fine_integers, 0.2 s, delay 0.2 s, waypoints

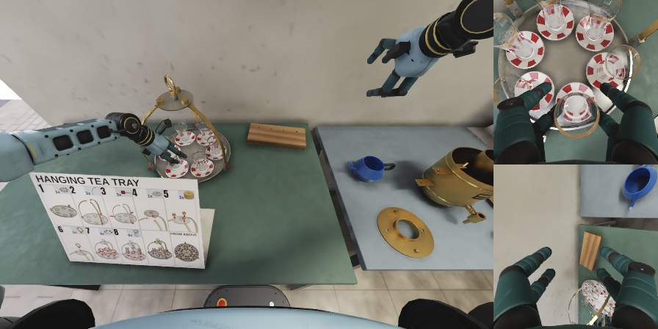R 580 -329 411, 64 0 -77, -77 0 -64, 68, tips 19 -42 131, 19 42 131, -19 40 131, -19 -40 131. L 598 280 99, 31 -29 -91, -69 -72 0, 68, tips 18 42 131, 19 -42 131, -19 -26 133, -19 28 133. Base. Head 0 52. Camera 129 0 636, 61 0 -79, 0 -100 0
57975,-32876,41136,-18158,18185,-6596,6781,1870,-4172,13110,1857,4230,13069,-1857,4024,13095,-1857,-4021,13118,59800,27967,9879,27096,-10858,6001,6769,1831,4197,13118,1857,-4193,13109,-1857,-2581,13256,-1857,2800,13336,0,0,0,-8,9090

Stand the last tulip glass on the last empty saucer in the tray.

57974,-32936,41114,-18270,18238,-6617,6678,1870,-4181,13110,1857,4225,13066,-1857,4031,13089,-1857,-4025,13112,59741,27999,8219,27009,-10909,5968,6752,1831,4206,13119,1857,-4174,13142,-1857,-1410,13014,-1857,1669,13099,-21,-54,-1,8,9171
